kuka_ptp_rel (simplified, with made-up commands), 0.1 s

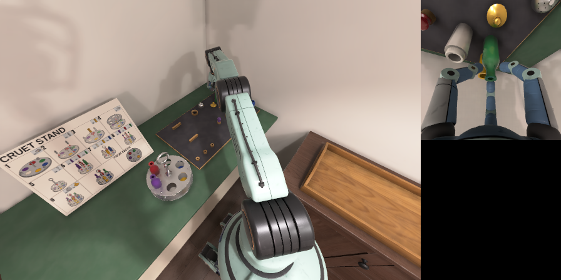R joints 40 66 30 -6 57 -31, 563 -547 915, 16 -37 -92, 98 -6 20, 36, tips 0 -25 147, 24 13 147, -23 13 147. Torso joints 261. Base. Camera 23 152 1504, 41 -47 -78, -76 -65 0

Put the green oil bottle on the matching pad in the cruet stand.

PTP_REL {A1 -0.01, A2 0.01, A3 0.17, A4 -0.02, A5 -0.17, A6 0.04}
GRIP(25.7)
SET_thumb({thumb_x 0.0, thumb_y 1.7, thumb_z 0.0})
SET_index({index_x -1.1, index_y 0.3, index_z -0.2})
SET_middle({middle_x 1.4, middle_y -0.8, middle_z 0.0})
